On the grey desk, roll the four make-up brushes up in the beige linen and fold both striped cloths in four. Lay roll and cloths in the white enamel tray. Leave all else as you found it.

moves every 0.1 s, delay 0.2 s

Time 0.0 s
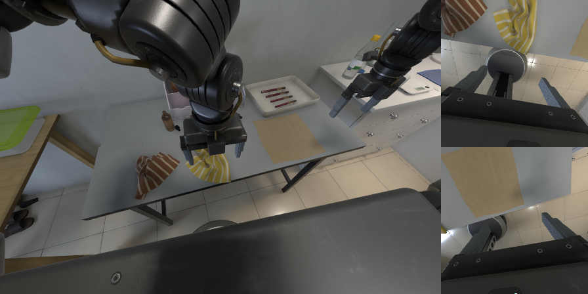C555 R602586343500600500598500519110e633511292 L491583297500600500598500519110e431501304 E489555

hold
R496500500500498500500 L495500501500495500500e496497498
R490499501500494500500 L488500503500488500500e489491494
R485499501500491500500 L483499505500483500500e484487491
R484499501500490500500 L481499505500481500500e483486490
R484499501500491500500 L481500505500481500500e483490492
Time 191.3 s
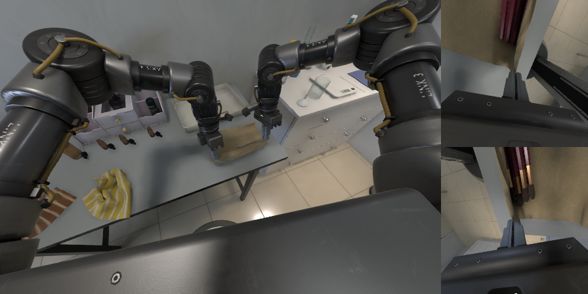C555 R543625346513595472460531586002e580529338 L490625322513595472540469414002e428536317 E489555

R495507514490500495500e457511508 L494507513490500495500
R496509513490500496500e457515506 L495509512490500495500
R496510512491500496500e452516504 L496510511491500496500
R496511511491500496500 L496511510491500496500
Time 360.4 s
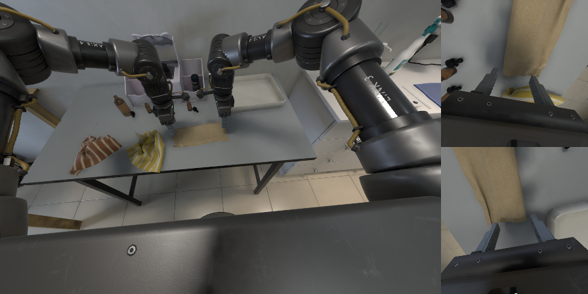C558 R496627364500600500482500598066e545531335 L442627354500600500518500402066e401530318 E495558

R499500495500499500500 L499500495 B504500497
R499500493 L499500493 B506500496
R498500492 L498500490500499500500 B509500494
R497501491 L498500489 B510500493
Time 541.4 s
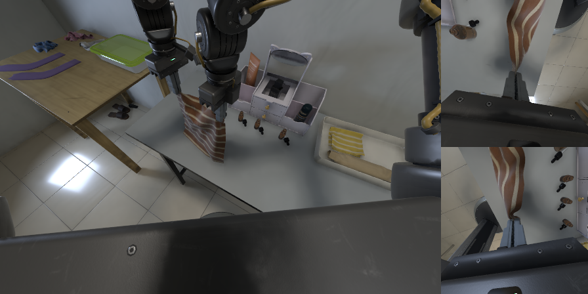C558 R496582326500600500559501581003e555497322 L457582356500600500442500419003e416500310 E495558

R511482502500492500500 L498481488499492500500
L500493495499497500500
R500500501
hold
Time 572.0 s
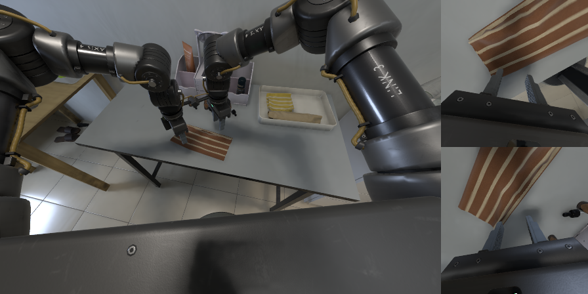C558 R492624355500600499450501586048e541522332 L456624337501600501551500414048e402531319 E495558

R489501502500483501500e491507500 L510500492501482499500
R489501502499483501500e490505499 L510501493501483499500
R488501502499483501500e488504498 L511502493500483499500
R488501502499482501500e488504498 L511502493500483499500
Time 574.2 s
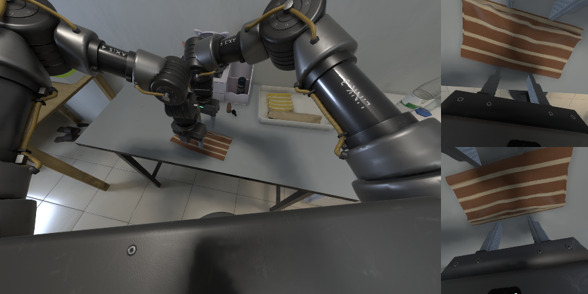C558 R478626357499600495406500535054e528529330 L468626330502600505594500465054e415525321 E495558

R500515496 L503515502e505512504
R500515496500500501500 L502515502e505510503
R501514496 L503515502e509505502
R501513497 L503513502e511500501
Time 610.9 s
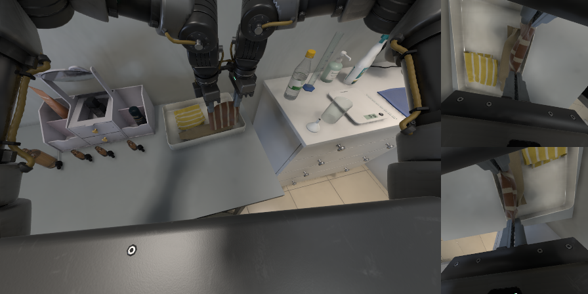C558 R510599360492600506470492595004e569513330 L486599352502600509531508405003e435506315 E495558

R502507504 L502506503
R501503501
L500500500
hold
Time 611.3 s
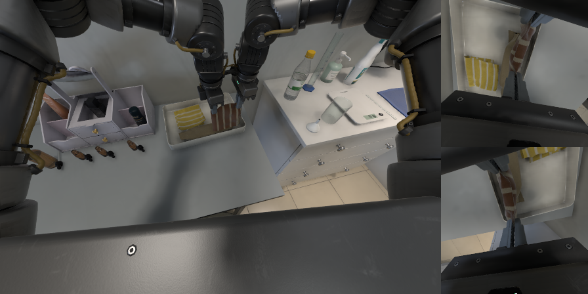C558 R512603362492599508470490595004e570515330 L488603354502599512531510405003e438509316 E495558

hold
hold
hold
hold
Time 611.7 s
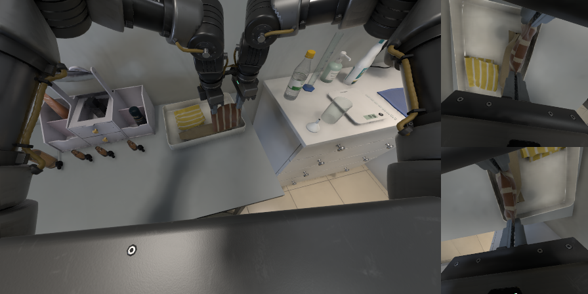C558 R512603362492599509470490595004e570515331 L488603354502599512531511405003e438509316 E495558

hold
hold
hold
hold
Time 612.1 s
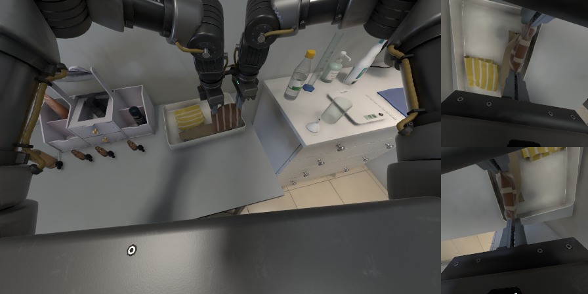C558 R512603362492599509470490595004e570515331 L488603354502599512531510405003e438509316 E495558

hold
hold
hold
R500500500 L500501500
R500503501499500500500 L499504502499500500500
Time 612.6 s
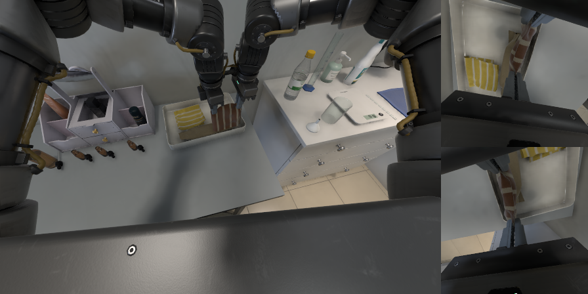C558 R512603362492599509470490595004e570515330 L488603354502599512531510405003e438509316 E495558

R499507503497500500500 L499507503497500499500
R498510505496500499500 L499509504496500499500
R498510506497500499500 L498510506497500499500
R497510507 L498510507
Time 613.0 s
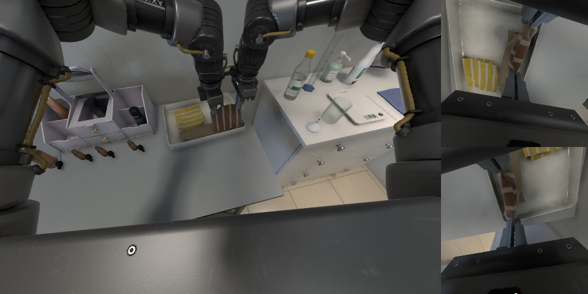C558 R512605363493600506470492595004e569516331 L488605355503600509531508405003e438511317 E495558

R497509509502500500500 L497509509501500500500
R497508511503500501500 L497508511503500501500
R497508513503500501500 L496508513
R496509514502500501500 L496509513503500501500
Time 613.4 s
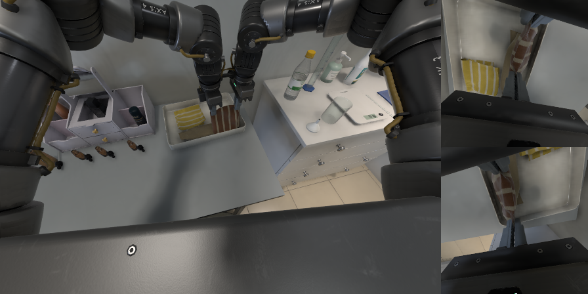C558 R511609366493600505470493595004e566519332 L487609358503600508530507405003e439514318 E495558

R495509514503500501500 L495509514
R495509513 L495509514503500500500
R496509513503500501500 L496509514503499500500
R496510514 L496510513503499501500
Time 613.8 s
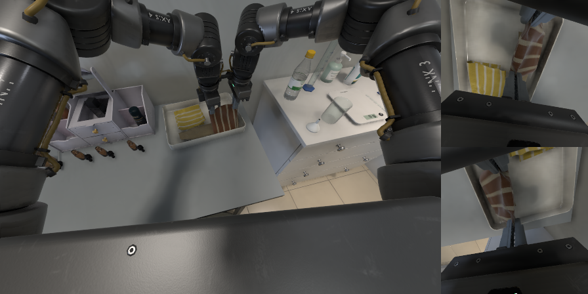C558 R509613371492599509470489595004e564522333 L485613364502599511530510405003e440518319 E495558

R496510514503500501500 L496510513503500501500
R495510514503500501500 L496510514e501514504
R495510514503500501500 L495510514502500501500
R495510514503500500500 L495511514503499501500
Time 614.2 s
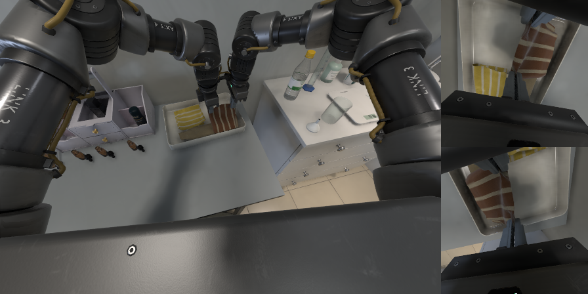C558 R508617377491599512471486595004e561526335 L484617369501599515531514406003e440521320 E495558

R496510513502500500500 L496510513
R497507508 L497506509502500500500e501510503
R499502504501500501500 Le499506502
hold
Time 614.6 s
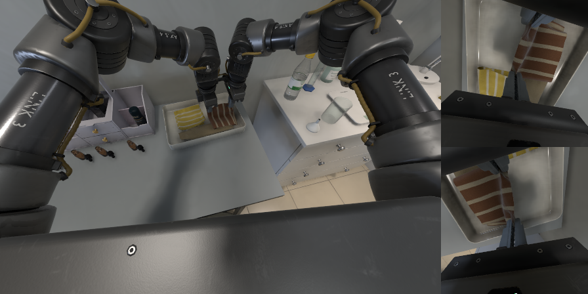C558 R506621382490598514471483594004e558530335 L482621375500598518531517406003e442527322 E495558

hold
hold
L500500500
R500501501 L500501501
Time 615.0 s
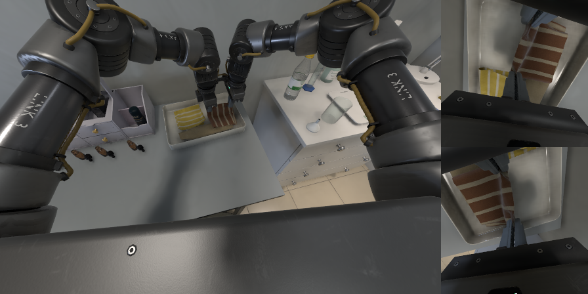C558 R506621383489598515471482594004e558531336 L482621375500598518531518406003e441528322 E495558

R498504505 L499504505
R497507509501500500500 L497507509501500501500
R496509511 L496509511e503513502
R496509512502500500500 L496509512e502515502
R496508512 L496508512502500500500e501513502
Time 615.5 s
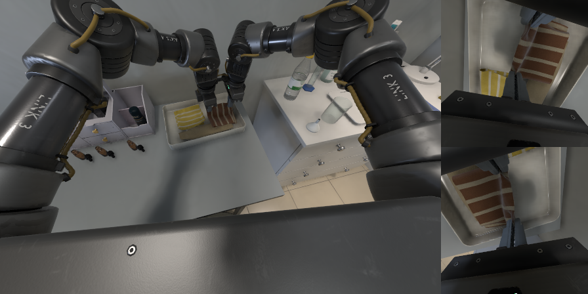C558 R505622385490598515471482594004e556532336 L481622377500598519531518406003e442530322 E495558

R496508512502500501500 L497508511e504513502
R496508511 L497507511502500501500
R497508511 L497508511
R497507511501500500500 L496508511
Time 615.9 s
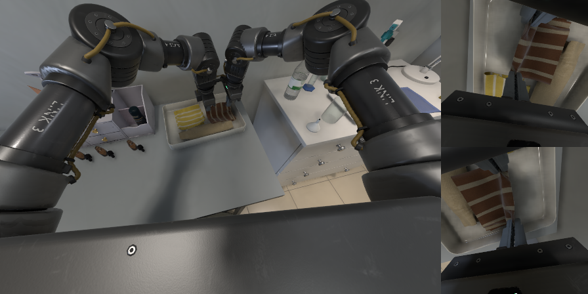C558 R503626390489598517471480594004e552536336 L480626382499598520530520407003e443535323 E495558

R496507510 L496507511
R496506510 L497507510
R497507510 L497506510
R497507509 L497507509
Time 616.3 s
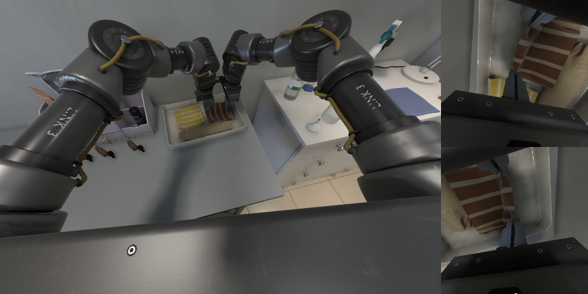C558 R502629394489598518471479593004e547540336 L478630386499598521530520407003e446540323 E495558

R497506509 L497506509
R497505510 L497506509
R497505509 L497505509
hold
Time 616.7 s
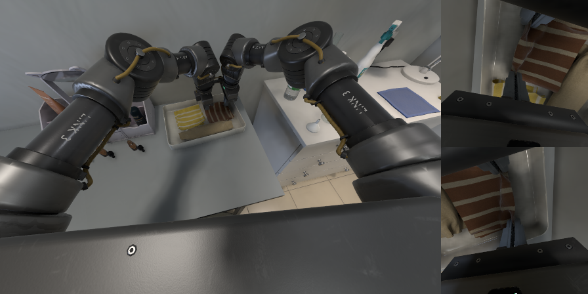C558 R501632398489598518471479593004e542544335 L477632390499598521530521407003e449544323 E495558

R500501502
hold
R500500500
L500500501
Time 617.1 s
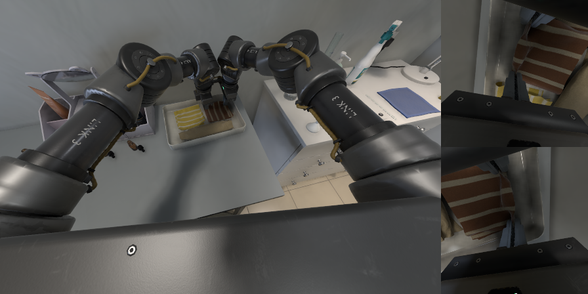C558 R500633400489598518471479593004e538547335 L476634393499598521530521407003e452548322 E495558

hold
hold
hold
R500500500500501500510 L500500500500500500510
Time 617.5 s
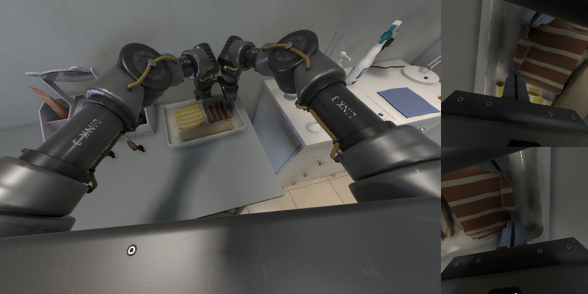C558 R500634400489598518471479593004e538547335 L476634393499598521530521407003e452548322 E495558

R499500501500501500513 L500500501501500500514
R499501502501500500500 L500501502
R499501502501500500516 L499500502501500500516
R500500502501500501500 L499500502
R500500502 L499500502501500500500
